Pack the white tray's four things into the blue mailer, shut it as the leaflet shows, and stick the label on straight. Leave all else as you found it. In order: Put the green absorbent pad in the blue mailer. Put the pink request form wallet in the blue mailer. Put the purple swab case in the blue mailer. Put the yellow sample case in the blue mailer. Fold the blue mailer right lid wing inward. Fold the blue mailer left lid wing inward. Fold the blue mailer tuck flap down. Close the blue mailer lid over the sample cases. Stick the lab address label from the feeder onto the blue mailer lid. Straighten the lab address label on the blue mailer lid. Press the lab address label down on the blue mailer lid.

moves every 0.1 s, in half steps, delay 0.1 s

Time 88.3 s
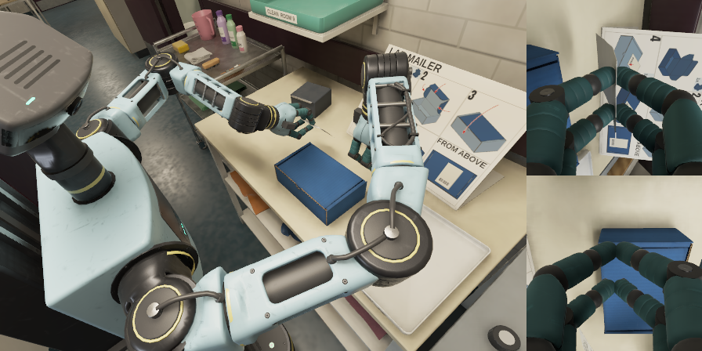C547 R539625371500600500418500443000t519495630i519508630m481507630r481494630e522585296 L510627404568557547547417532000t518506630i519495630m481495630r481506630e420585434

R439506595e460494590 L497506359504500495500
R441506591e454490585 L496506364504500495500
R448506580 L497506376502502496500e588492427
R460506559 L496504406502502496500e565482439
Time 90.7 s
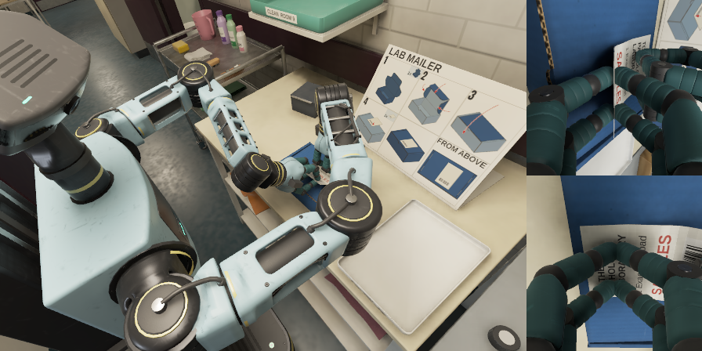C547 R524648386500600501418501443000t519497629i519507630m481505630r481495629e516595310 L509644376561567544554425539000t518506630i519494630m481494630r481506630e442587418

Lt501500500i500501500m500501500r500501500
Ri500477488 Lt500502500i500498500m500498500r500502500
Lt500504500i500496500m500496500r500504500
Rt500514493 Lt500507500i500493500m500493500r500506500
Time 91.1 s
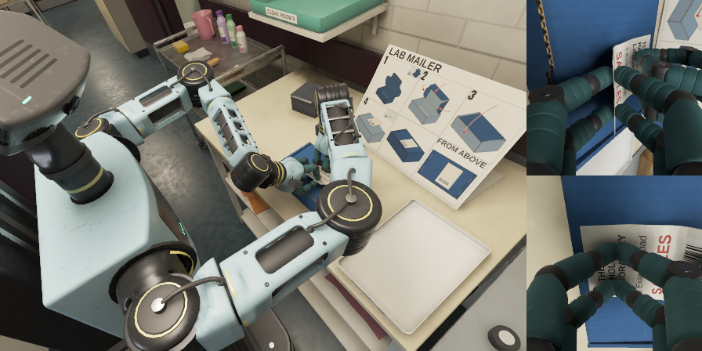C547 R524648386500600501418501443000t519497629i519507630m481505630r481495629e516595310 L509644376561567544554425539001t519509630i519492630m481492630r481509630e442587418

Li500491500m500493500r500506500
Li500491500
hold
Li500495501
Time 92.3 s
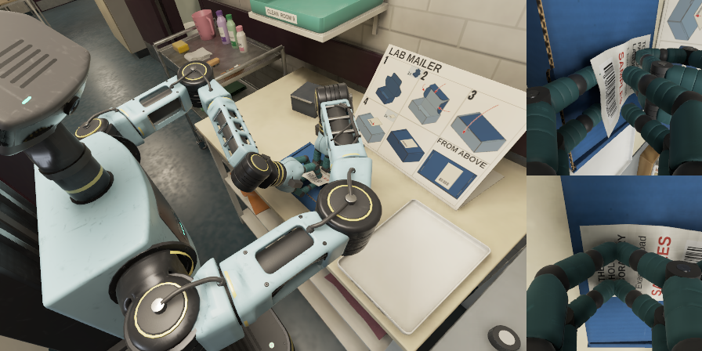C547 R524648386500600501418501443000t519497630i519507630m481505630r481495630e516595310 L509644376561567544554425539015t519514631i519483631m481486631r481514631e442587418

L501502502i500502500
Li500502500
hold
hold
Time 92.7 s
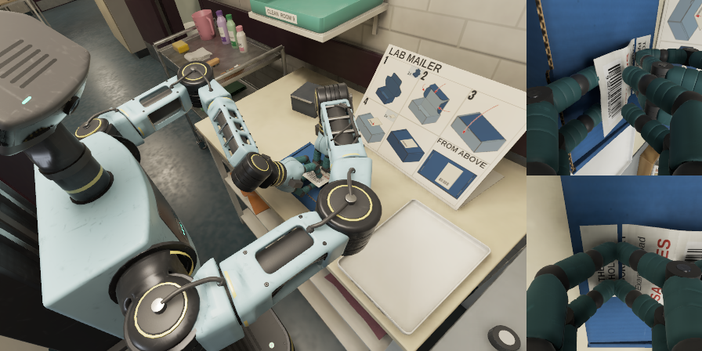C547 R524648386500600501418501443000t519497630i519507630m481505630r481495630e516595310 L509645376561567544554425539013t519514631i519485631m481486631r481514631e442587418

L496498498t500503500i500498500m500497500r500503500
L495498496
L492498496i500497500
L492498496
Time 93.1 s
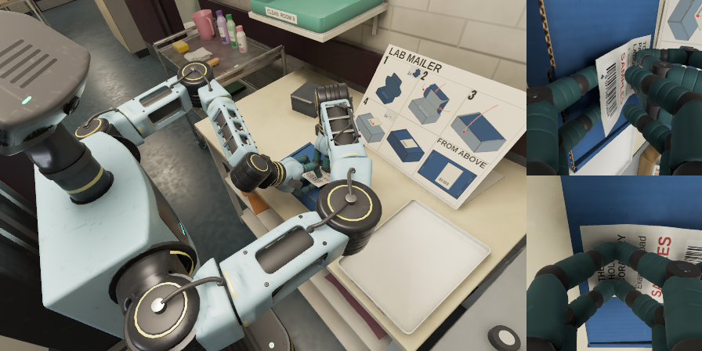C547 R524648386500600501418501443000t519497630i519507630m481505630r481495630e516595310 L508644376561567544554425539017t519517631i519484631m481483631r481517631e442587418

L491498494
L490498492
L485496489i500498499
L477492484i500497499
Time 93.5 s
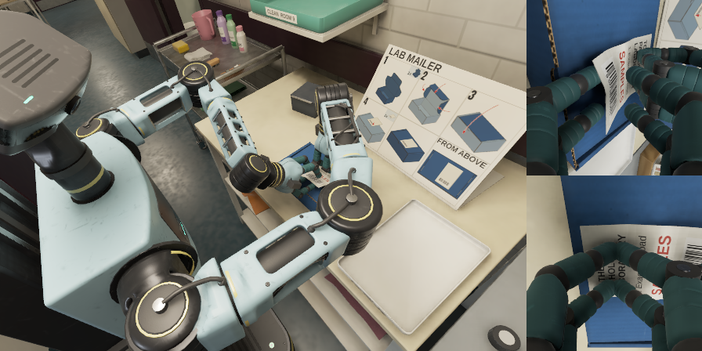C547 R524648386500600501418500443000t519497630i519507630m481505630r481495630e516595310 L508644375561566543554425539017t519517631i519483631m481483631r481517631e442587418

L465488478
L460484474
L468486478
hold
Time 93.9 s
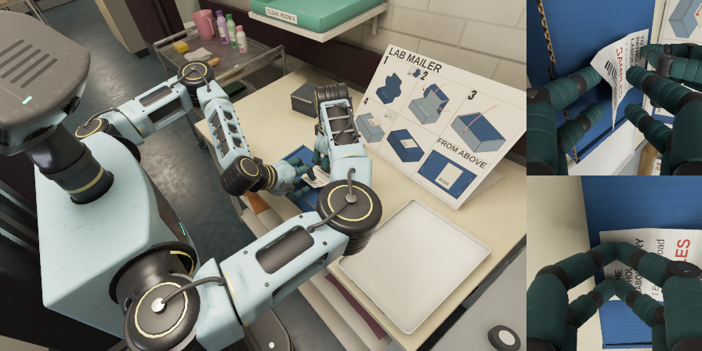C547 R523648386500600500418500443000t519497630i519507630m481505630r481495630e516595310 L502642372561566543554425538019t519517631i519482631m481483631r481517631e442587417

hold
hold
hold
Li500501500
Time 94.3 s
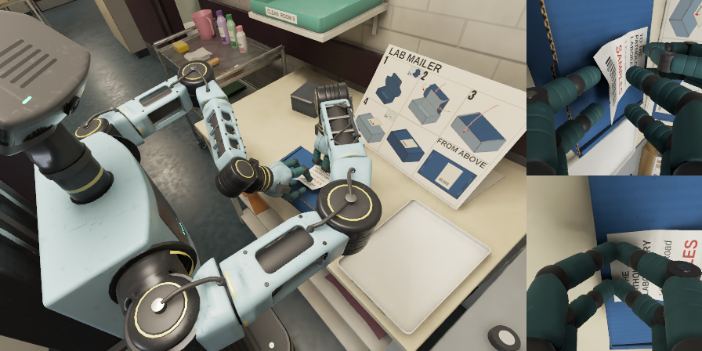C547 R523648386500600501418500443000t519497630i519507630m481505630r481495630e515595310 L501642371561566543554425539020t519517631i519481631m481483631r481517631e443586417

hold
Li500502500
L503502501
hold
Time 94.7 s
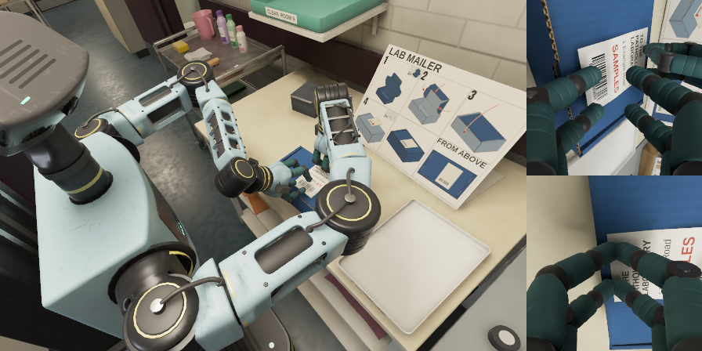C547 R523648386500600500418500443000t519497630i519507630m481505630r481495630e515595310 L501642371561567544554425539018t519517631i519482631m481483631r481517631e443586417

hold
hold
R502498499 L475488493498498504500t500507500i500494500m500493500r500507500
R499486498 L450476491494496509500t500519500i500482500m500481500r500519500
R490478492500494500500 L424460506490494514500t500520500i500480500m500480500r500520500
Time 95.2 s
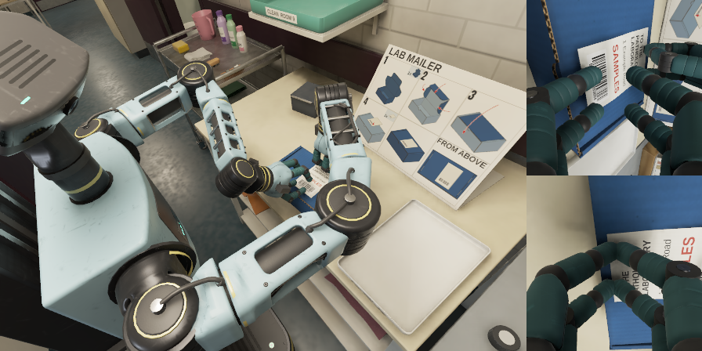C547 R524647386500600500418500443000t519497630i519507630m481505630r481495630e515595310 L498640371559568543555427540030t519523631i519478631m481477631r481523631e442586417

R471474483500490500500 L413452529488496521500r500515500
R450482469500490500500 L413448560488502525500m500492500
R434496461 L419450587486508529500e375470586
R442512465 L427452606487510531500
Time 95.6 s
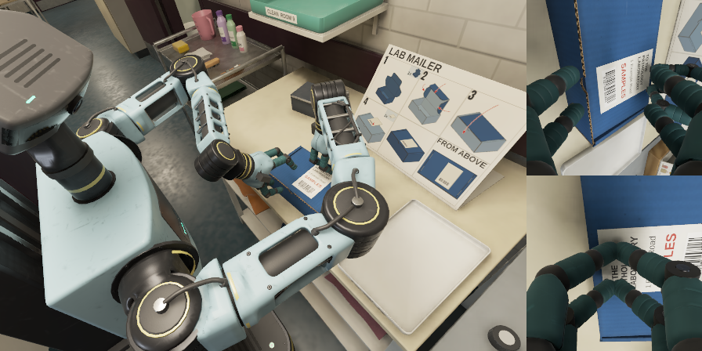C547 R519644383500600501421501439000t519497630i519507630m481505630r481495630e518595306 L486634377551577539563436545058t519537631i519463631m481463631r481537631e429582429

R459522475 L431452611486510532500
R478526486 L431452611486512532500
R492524491t500509496i500486493m500487493r500513493 L434452609486512529500
R497516495t500502499i500496498m500497498r500503498 L438456601488510528500
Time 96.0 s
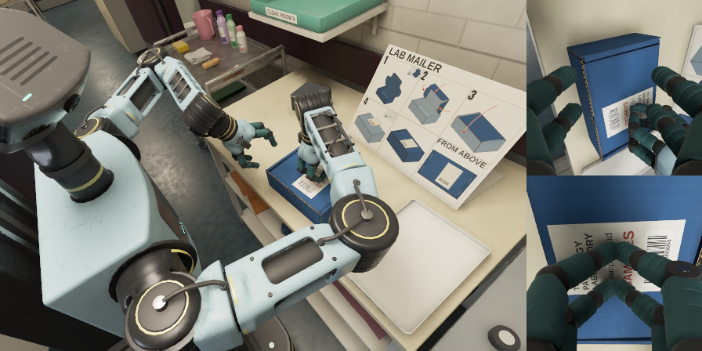C547 R512648380500600501421501439000t519497630i519507630m481505630r481495630e519597303 L474626396538588528576453544059t519538631i519462631m481462631r481538631e402580440

R498508497t500501500i500497499m500499499r500502499 L446462588490508524500
R498498497t500507497i500489495m500490495r500510495 L465474558493506517500
R498486497t500513493i500480489m500481489r500519489
R493478493t500515492i500477487m500478487r500522487
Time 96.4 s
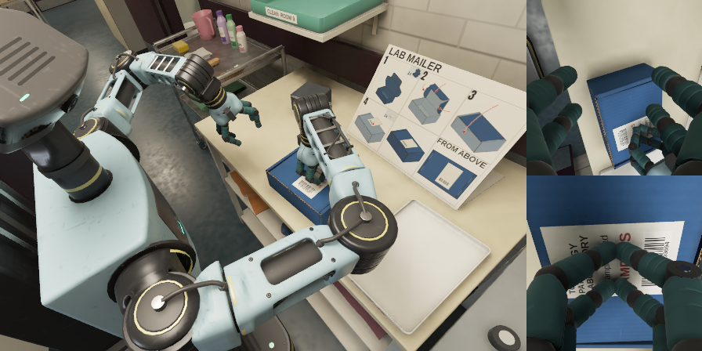C547 R512648379500600500421500439000t519496630i519507630m481506630r481495630e519597303 L465620410528594521584466543059t519538631i519462631m481462631r481538631e388581441

R484476484r500521488
R469486473
R459496465t499515493i500477487m500478488r500521488e510494479
R464510469e508500480
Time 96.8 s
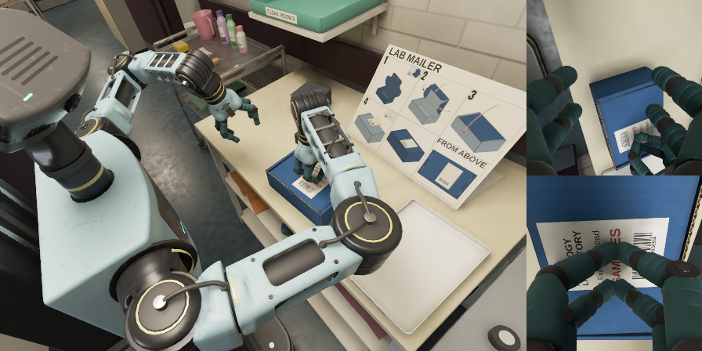C547 R508645377500600501421500439000t519497630i519507630m481505630r481495629e520596300 L465620410527594521584466543059t519538631i519462631m481462631r481538631e388581441

R476520480e504508488 L499500498
R488526489t500511494i500481490m500483490r500517491
R495524496t500504497i500491495m500493496r500508496
Rt500500499i500497498m500499499r500501499
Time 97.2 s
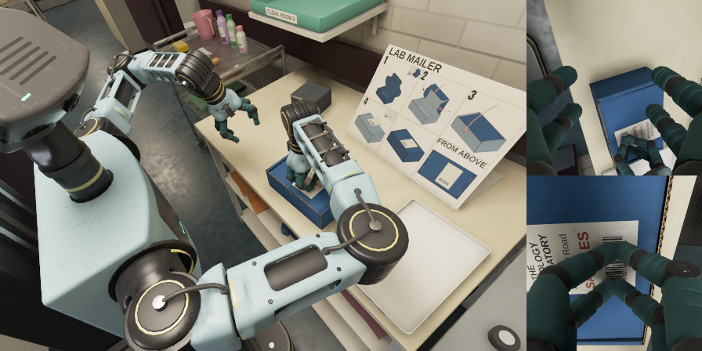C547 R505648374500600500421500439000t518497630i519507631m481505630r481495630e521597299 L465620410527594521584466543059t519538631i519462631m481462631r481538631e388581441

Rt500503498i500493497m500495497r500505497
R501498497t500509495i500484492m500485492r500514492
R501486497t500514493i500477488m500478488r500521488
R501470497
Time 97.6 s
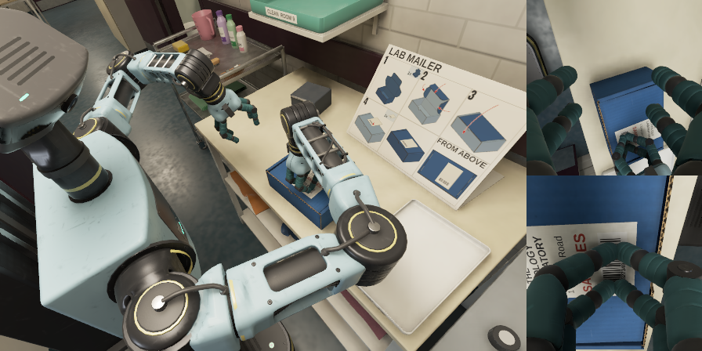C547 R505648374500600500421500439000t519496629i519507630m481505630r481494629e521597299 L465620410527594521584466543059t519538631i519462631m481462631r481538631e388581441

R499456498t500514493i500478488
R498464497t500514493r500521489
Rt500515493i500477488m500479488
R499494498
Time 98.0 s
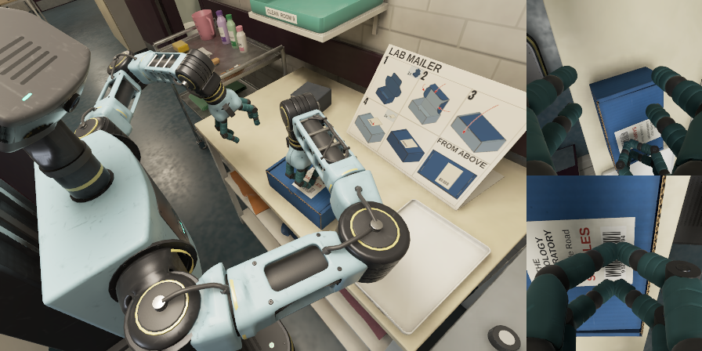C547 R504643374500600500421500439000t519497630i519507630m481505630r481495630e521595299 L465620410527594521584466543059t519538631i519462631m481462631r481538631e388581441

Ri500477487r500522488
hold
Rt500508495i500485492m500487493r500513493
Rt500501499i500495498m500497499r500503499
Rt500500499i500497498m500498499r500501499
Rm500498499 L498498497
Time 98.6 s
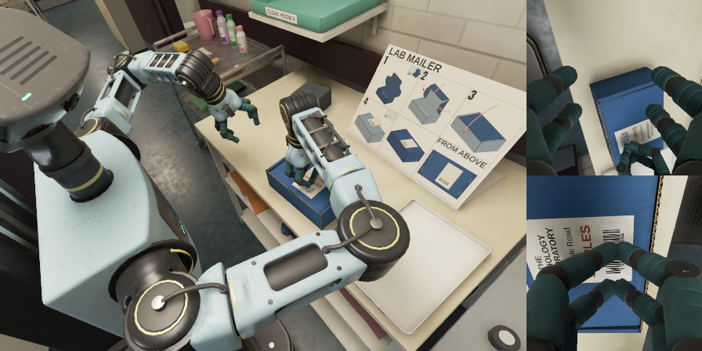C547 R504642374500600500421500439000t519495630i519508631m481507631r481494630e521595299 L465620410527594521584466543059t519538631i519462631m481462631r481538631e388581441

Ri500497498 L497496495
hold
L498498497
hold
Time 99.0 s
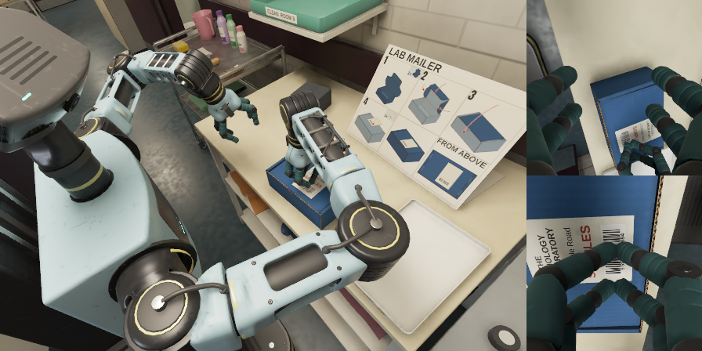C547 R504642374500600500421500439000t519495630i519508630m481507631r481493630e521595299 L465620410527594521584466543059t519538631i519462631m481462631r481538631e388581441

hold
R500474490t500499500i500499499m500500499r500500499
R502450479t500488502i500509501m500510501r500490501
R517434454t500479501i500522501m500523501r500477501
R534436430t500474501i500526501m500526501r500473501
